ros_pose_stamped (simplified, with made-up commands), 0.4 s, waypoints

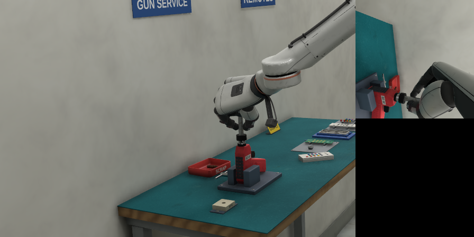R 580 5 965, 30 -70 -64, 94 34 7, 0, tips 22 51 176, 23 81 178, 9 64 89, -14 61 80, -31 59 72. Base. Camera -253 1314 1305, 62 -76 -20, -78 -62 -7
pose: {position: {x: 0.5804, y: 0.0053, z: 0.9654}, orientation: {x: 0.532, y: 0.733, z: -0.216, w: 0.364}}
gripper: {position: 0.0005}
thumb: {thumb_x: 0.0217, thumb_y: 0.0509, thumb_z: 0.1763}
index: {index_x: 0.0231, index_y: 0.0811, index_z: 0.1782}
middle: {middle_x: 0.0093, middle_y: 0.0644, middle_z: 0.0893}
ring: {ring_x: -0.0143, ring_y: 0.0606, ring_z: 0.0796}
little: {little_x: -0.0310, little_y: 0.0589, little_z: 0.0724}
base: {forward: 0.0000, left: 0.0000, turn_left: 0.000}

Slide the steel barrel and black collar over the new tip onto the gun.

pose: {position: {x: 0.5758, y: 0.0145, z: 0.9774}, orientation: {x: 0.531, y: 0.735, z: -0.216, w: 0.363}}
gripper: {position: 0.0048}
thumb: {thumb_x: 0.0215, thumb_y: 0.0484, thumb_z: 0.1765}
index: {index_x: 0.0229, index_y: 0.0836, index_z: 0.1784}
middle: {middle_x: 0.0092, middle_y: 0.0644, middle_z: 0.0892}
ring: {ring_x: -0.0148, ring_y: 0.0605, ring_z: 0.0797}
little: {little_x: -0.0304, little_y: 0.0586, little_z: 0.0734}
base: {forward: 0.0003, left: 0.0000, turn_left: 0.000}
